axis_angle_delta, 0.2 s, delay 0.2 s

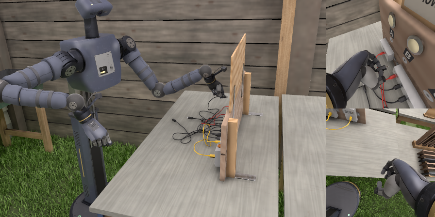R 387 -328 192, -26 33 -91, 95 -8 -30, 13, tips 18 27 106, 17 67 108, 6 43 74, -10 40 66, -21 39 60. L 584 493 153, 44 -6 -89, 24 -95 18, 2, tips 18 -35 106, 19 -58 107, 7 -45 62, -10 -43 55, -22 -42 50. Base. Camera 1298 -1139 828, -54 75 -38, 82 56 -5

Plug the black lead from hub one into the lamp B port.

right position: -0.1 0.0 0.0; gripper: 1.3; thumb: 0.0 0.0 0.0; index: 0.0 0.0 0.0; middle: 0.0 0.0 0.0; ring: 0.0 0.0 0.0; little: 0.0 0.0 0.0
left position: 2.5 0.3 -0.1; rotation: 0.00 0.01 1.00 1.0; gripper: 0.0; thumb: 0.3 -1.7 -1.0; index: 0.4 1.6 -1.0; middle: 0.0 0.1 0.1; ring: 0.0 0.0 0.0; little: 0.1 0.1 0.0
base: 0.0 0.0 0.0
